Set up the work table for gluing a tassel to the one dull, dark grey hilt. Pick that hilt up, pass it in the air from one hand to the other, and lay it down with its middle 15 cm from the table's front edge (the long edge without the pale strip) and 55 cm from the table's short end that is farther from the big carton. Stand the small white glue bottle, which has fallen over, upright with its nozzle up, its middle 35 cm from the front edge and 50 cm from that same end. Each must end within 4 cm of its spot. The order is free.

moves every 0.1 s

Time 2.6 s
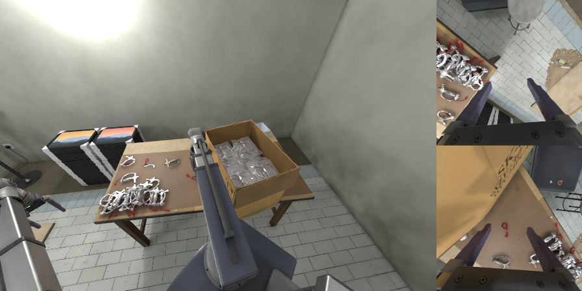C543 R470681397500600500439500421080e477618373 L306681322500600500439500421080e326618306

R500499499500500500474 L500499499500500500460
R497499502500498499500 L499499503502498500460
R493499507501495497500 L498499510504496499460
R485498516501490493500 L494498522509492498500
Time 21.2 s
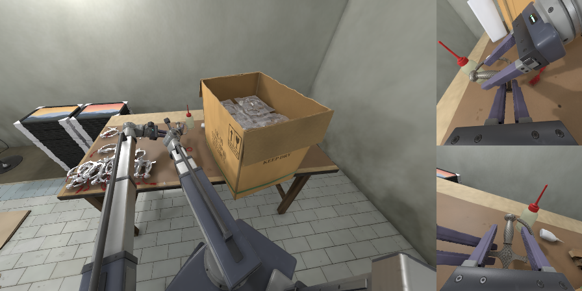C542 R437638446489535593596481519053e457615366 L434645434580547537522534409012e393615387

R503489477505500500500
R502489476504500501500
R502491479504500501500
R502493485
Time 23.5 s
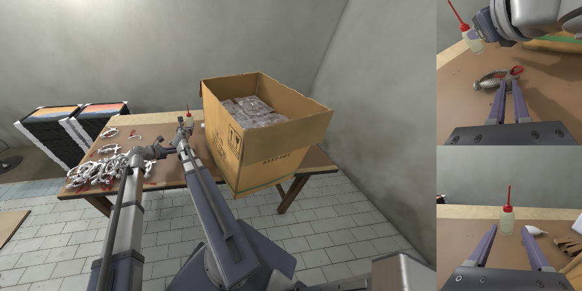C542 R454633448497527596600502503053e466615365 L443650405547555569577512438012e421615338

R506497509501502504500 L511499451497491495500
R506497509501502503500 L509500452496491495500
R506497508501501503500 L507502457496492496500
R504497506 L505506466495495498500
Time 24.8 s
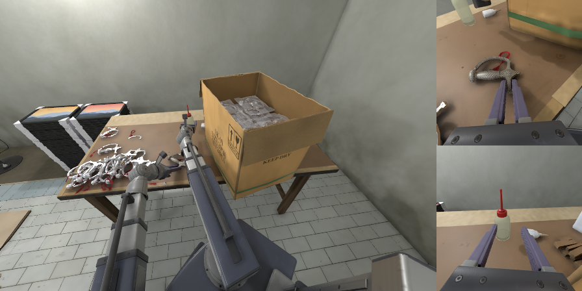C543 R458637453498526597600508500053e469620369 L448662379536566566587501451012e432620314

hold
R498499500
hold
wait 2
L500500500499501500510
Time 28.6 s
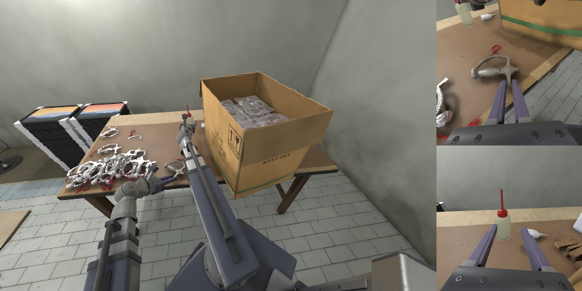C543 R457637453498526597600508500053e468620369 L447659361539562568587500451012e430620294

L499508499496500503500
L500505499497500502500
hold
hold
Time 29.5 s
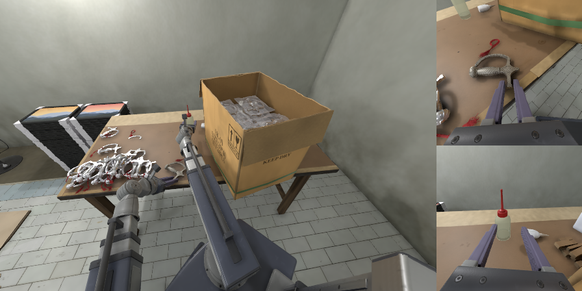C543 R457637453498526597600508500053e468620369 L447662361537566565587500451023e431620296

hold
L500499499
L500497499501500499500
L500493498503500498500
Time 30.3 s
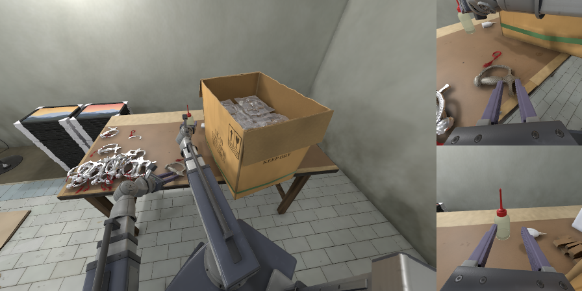C543 R458637451498526597600509499053e469620368 L448655365544555571586498449029e429620295

R506502488499500502500 L510483538506505494500
R507501486499500502500 L513490547504507497500
R508499484500500502500 L515497551501508499500
R510497481501499502500 L515503552499509502500
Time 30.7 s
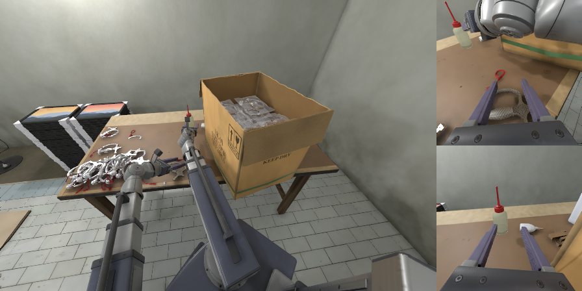C543 R461637445497527596599512500053e472620363 L454652384553550569580497440052e427620314

R510493479503498501500 L514506547498509504500
R510490479504497499500 L513508541498508505500
R508489482505497499500 L510507531498506504500
R505490486504497499500 L506505520498504502500
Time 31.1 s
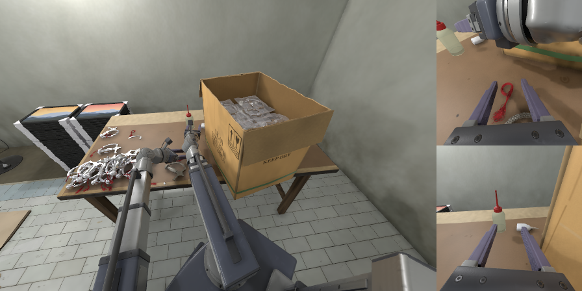C542 R465629438493522597599512504053e478615355 L459651401556556561574500432052e429615337

R502492491503498499500 L503503510498502501500
L501501503
L500499500
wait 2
L500499499
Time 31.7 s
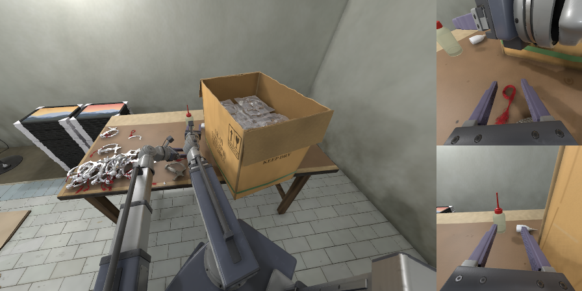C542 R465628437492520598599511506053e479615353 L459651403557557560573499432052e429615341

L500502499499500501500
L499504499498500502500
L499505500498501503500
L499506500498500503500
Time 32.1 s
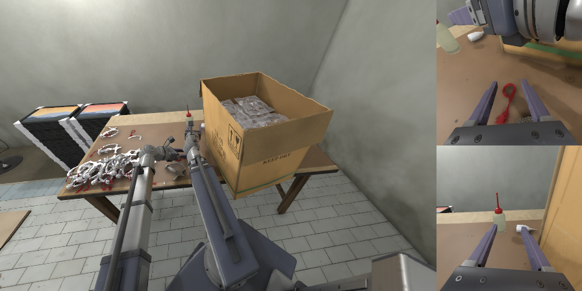C542 R465628437492520598599511506053e479615353 L459653403555560558573500431052e429615342

L499506499497500503500
L499506499497500503500
L498506499497500503500
L499506499497500503500
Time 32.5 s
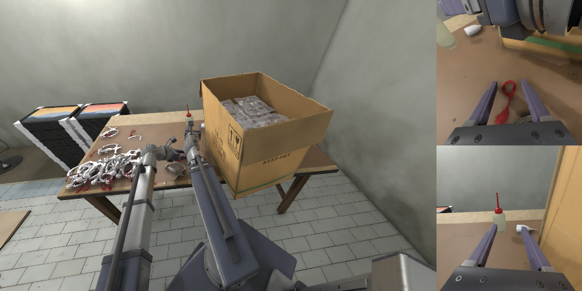C542 R465628437492520598599511506053e479615353 L459656403552565555573500431052e430615343

L499506499497500503500
L499506500497500503500
L500499499500500500500
L499500499
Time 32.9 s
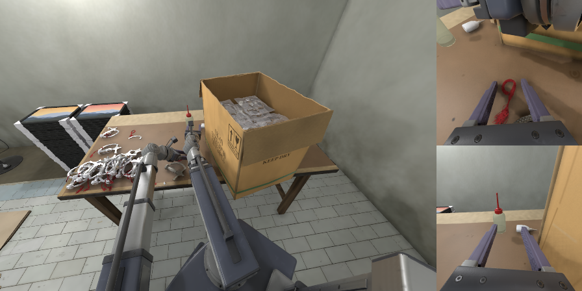C543 R465633436492520598599511506053e479620352 L459662402552566554573500431052e431620344

hold
L499500500
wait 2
L499500500500500500496
hold
L499500500500500501496
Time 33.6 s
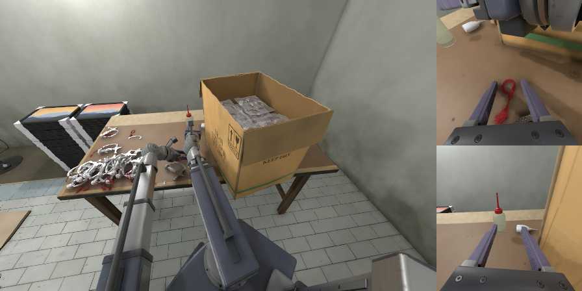C543 R465633436492520598599511506053e479620352 L459662402551566554573500431051e431620343

hold
L499500500500500500496
hold
L499500500500500501496
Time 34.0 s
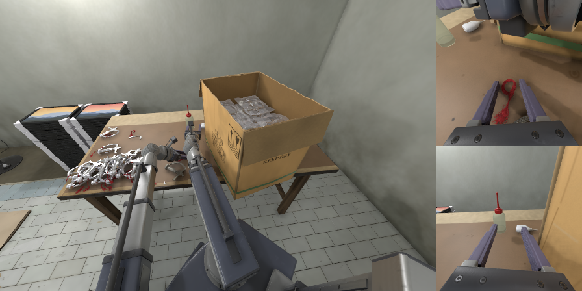C543 R465633436492520598599511506053e479620352 L459662402551566554573500431043e431620343

hold
L499500500500500501496
hold
L498500501500499500496
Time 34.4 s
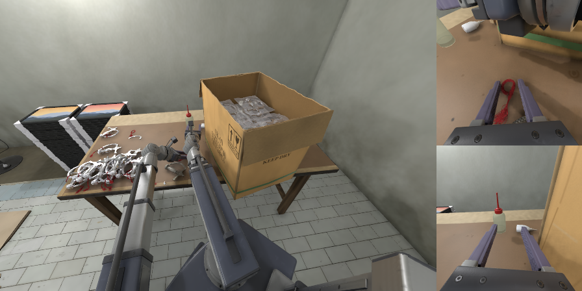C543 R465633436492520598599511506053e479620352 L459662402551567554572500431036e431620343

hold
L499500500500500501496
hold
L499500500500500500496
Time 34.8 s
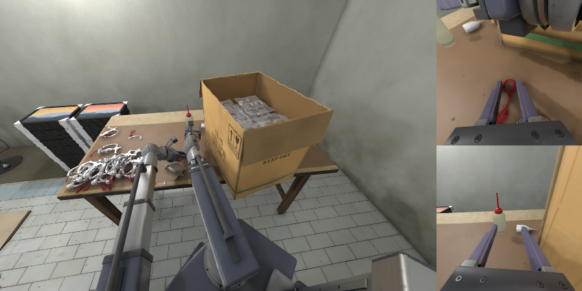C543 R465633436492520598599511506053e479620352 L459662402551567554573500431028e431620343

hold
L499500500500500501496
hold
L499500500500500500496
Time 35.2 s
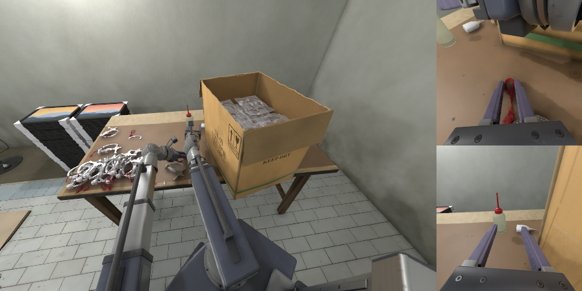C543 R465633436492520598599511506053e479620352 L459662402551567554573500431021e431620343

hold
L498500501500500500496
L499500500500500501496
L500500499500500501496
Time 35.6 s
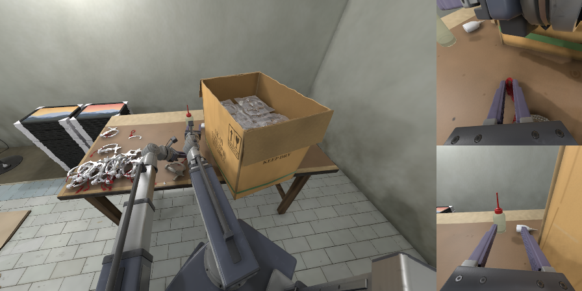C543 R465633436492520598599511506053e479620352 L459662402551566554573500431012e431620343

hold
L499500500499500500497
hold
L499500501500500501497
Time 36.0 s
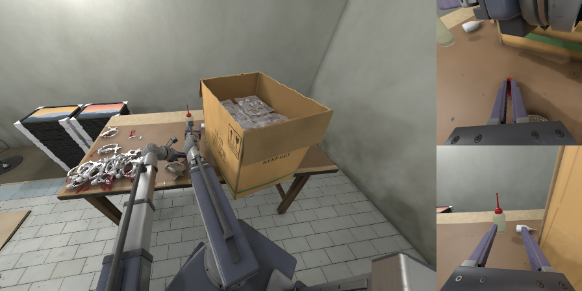C543 R465633436492520598599511506053e479620352 L459662402551566554573500432006e431620343

L499500501500500501500
hold
L499499500500501500500
L499497500501501499500
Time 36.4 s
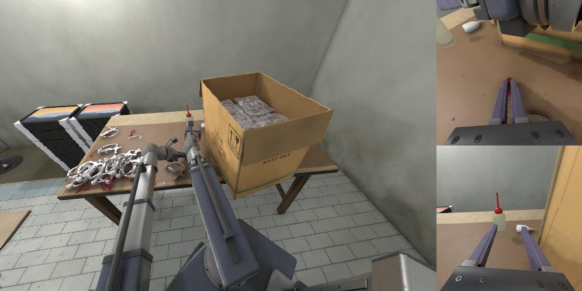C543 R465633436492520598599511506053e479620352 L459662402552566554572500431006e431620343

L499495502502504498500
L500493505502509497500
L500493509502515497500
L500495511502520498500
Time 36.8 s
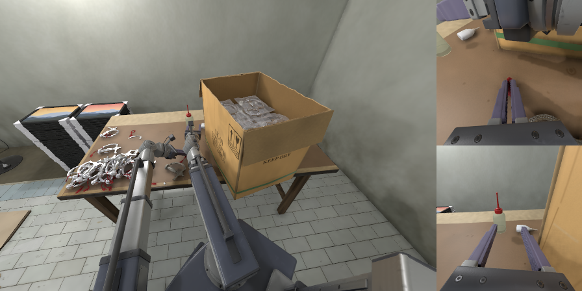C543 R465633436492520598599511506053e479620352 L459660405562563547561500421006e427620349

L499496513501524499500
L499498513500526499500
L498498514500527499500
L499498513500527500500
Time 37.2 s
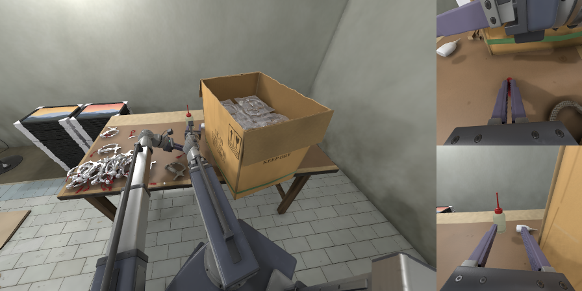C542 R465628437492520598599511506053e479615352 L458655411575562522528500404006e418615370

L498499513500526500500
L499501511499524501500
L499502509499520502500
L499504507500515503500
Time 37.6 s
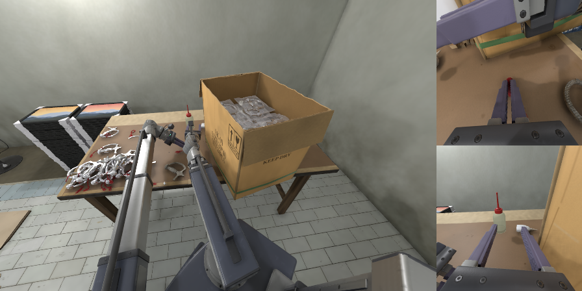C542 R465628437492520598599511506053e479615352 L458656416577564497497499400006e415615391

L498504504500508503500
L499504501500503503500
L499502499500501502500
L500500499
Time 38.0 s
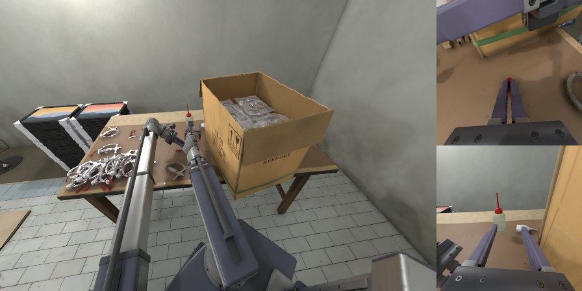C542 R465628437492520598599511506053e479615352 L457657417575566493491499400006e416615396

L500500499
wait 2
L499497499500498499500
L497493500500495496500
L493485501500491492500
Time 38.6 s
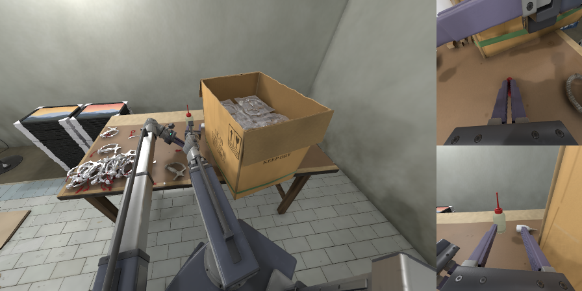C542 R465628437492520598599511506053e479615352 L457656417577564496496499400006e415615395

L489478501501488488500
L485472503502486485500
L482468507502485484500
L478468511502485484500
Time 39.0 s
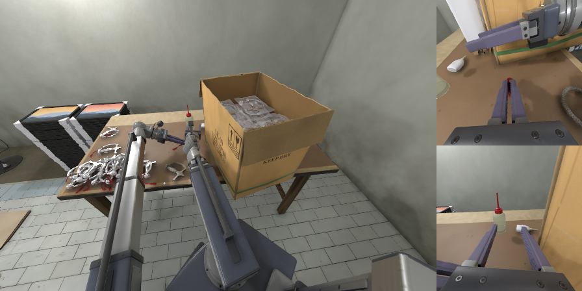C542 R465628437492520598599511506053e479615352 L450645419587547514516500401006e404615387

L477469513503485485500
L479475514503487489500
L483484512502491493500
L490494508501495498500
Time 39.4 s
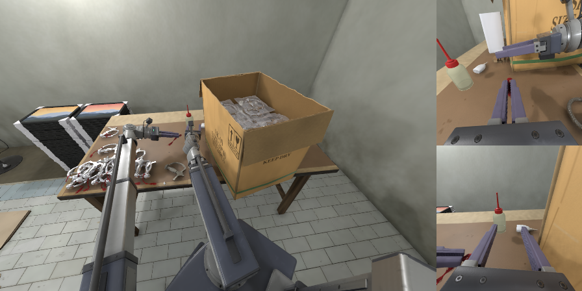C542 R465628437492520598599511506053e479615352 L442637425589534529531500405006e395615382

L497504503499498502500
L504511498498502506500
L509515495498505508500
L513517492498508509500
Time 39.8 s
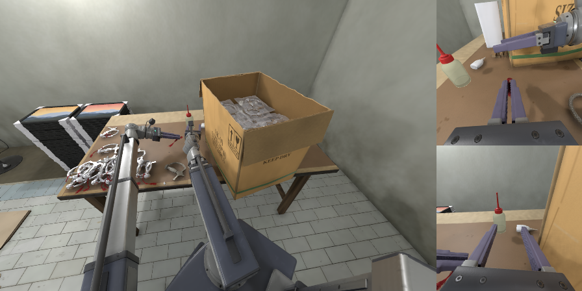C542 R465628437492520598599511506053e479615352 L444642424587542525528500404006e397615384

L515518491498509510500
L516518490498510510500
L517518490498511510500
L517517489498512510500
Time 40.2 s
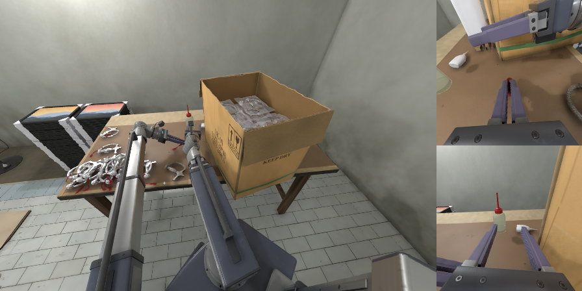C542 R465628437492520598599511506053e479615352 L451650420583554511513500401006e405615388

L516517489499512510500
L514515490499511509500
L512513491499510508500
L508509494500507506500
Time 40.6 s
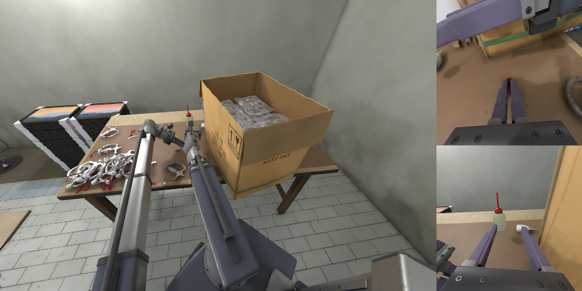C542 R465628437492520598599511506053e479615352 L457656417577564498498500400006e413615393

L506505496500505504500
L502502497
hold
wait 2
L500498500500500500540
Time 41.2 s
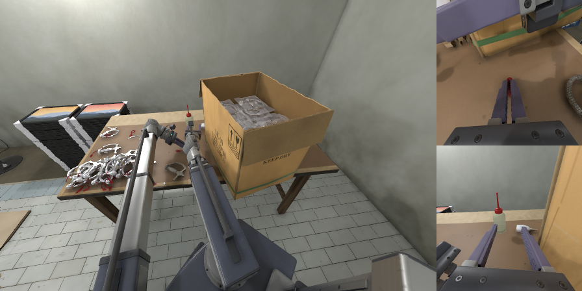C542 R465628437492520598599511506053e479615352 L458657416575566496495500400006e416615394

hold
hold
hold
hold
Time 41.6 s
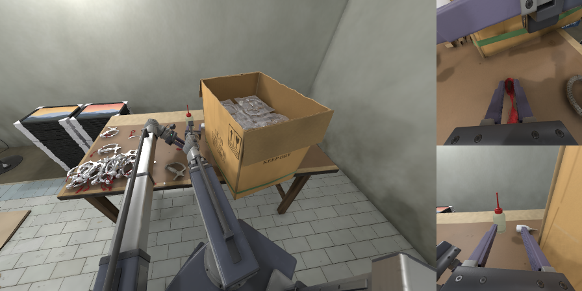C542 R465628437492520598599511506053e479615352 L458657416575566496495499400024e416615394

hold
hold
hold
hold
hold
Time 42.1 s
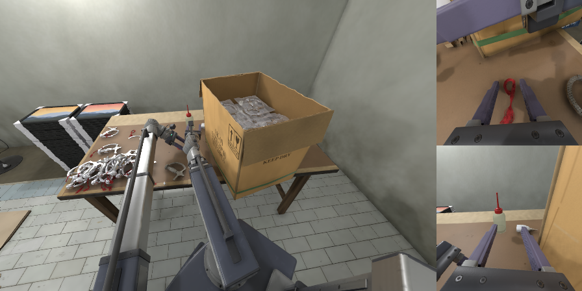C542 R465628437492520598599511506053e479615352 L458657416575566496495499400046e416615394

L500496499501500498500
L500492498500499496484
L499488495500496494500
L499485492500492492500
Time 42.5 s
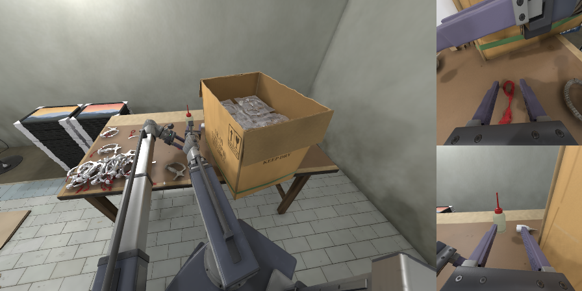C542 R465628437492520598599511506053e479615352 L458654415579561499499500400045e415615392

L498485486501487492500
L499487482501483494500
L499490478501480495500
L499493477501480497500
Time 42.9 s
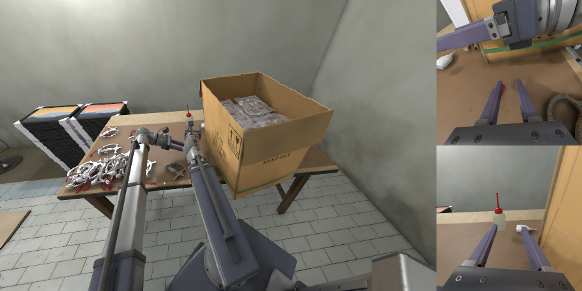C542 R465628437492520598599511506053e479615352 L457650408582554520524500403030e413615374

L498494475501479498500
L497495474501480498500
L496495472500481498500
L494495471500481498500
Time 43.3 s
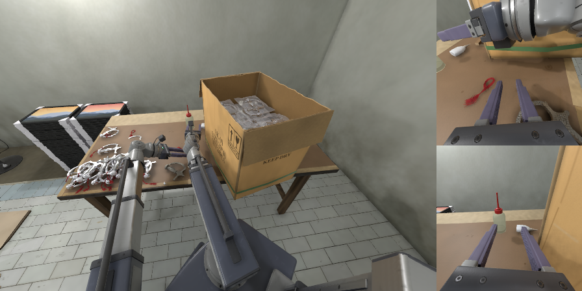C542 R465628437492520598599511506053e479615353 L456648397574552542550499413030e416615349

L493495469501481498500
L492496467500482498500
L491498464499482499500
L489500463499483500500
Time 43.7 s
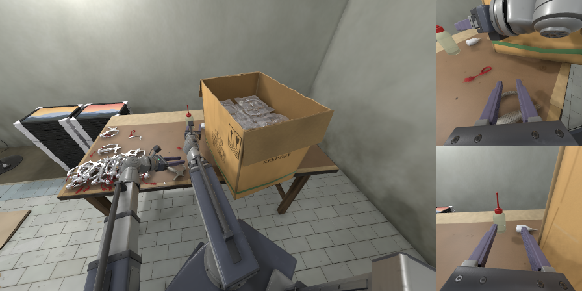C542 R465628437492520598599511506053e479615353 L453647383562551560571498429030e421615325

L489502459498484501500
L488505458498484502500
L489507459497486504500
L490508464497489504500
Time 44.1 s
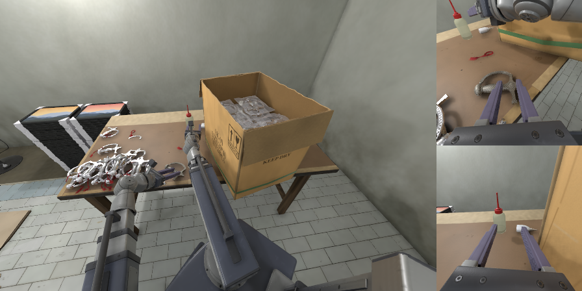C543 R465633436492520598599511506053e479620352 L448655366546555570584499446030e427620300

L492506474498492504500
L495504484499495503500
L498502492
L499501497499499500500
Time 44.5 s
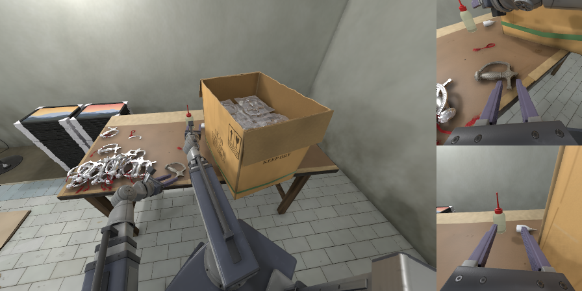C543 R465633436492520598599511506053e479620352 L447656359540557572587501451030e430620291

hold
L500499500500500500500
hold
L500500500
L500502500499500501500
L500504501498500501500
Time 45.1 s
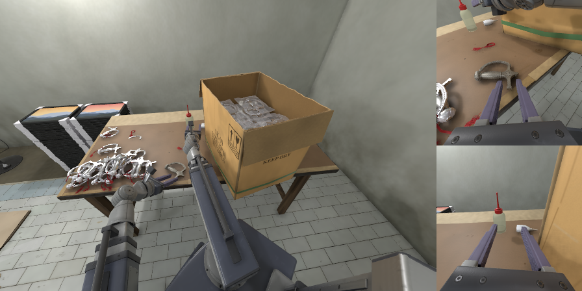C543 R465633436492520598599511506053e479620352 L447657360539558571587501451030e430620291

L500507501496500502500
L500509502495500502500
L500509502495500503500
L500508501496500503500
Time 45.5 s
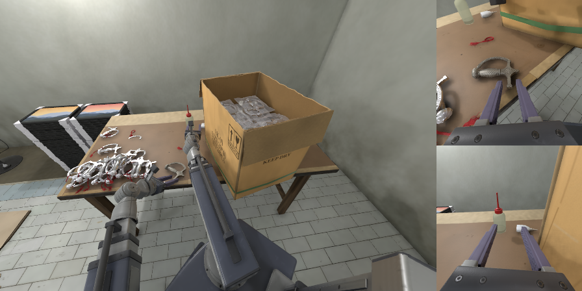C543 R465633436492520598599511506053e479620352 L447660361537563568587500451030e431620294

L500505500497500502500
L500503500498500501500
hold
hold
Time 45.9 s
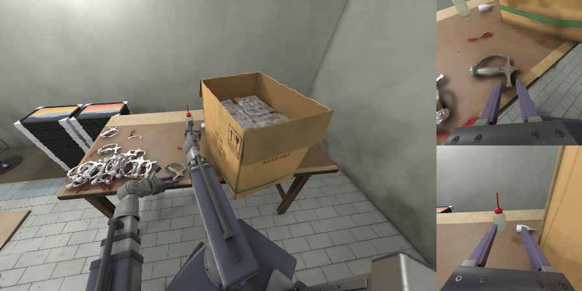C543 R465633436492520598599511506053e479620352 L447662361536566566587501451030e431620296

hold
L499499499500500500470
hold
hold
hold
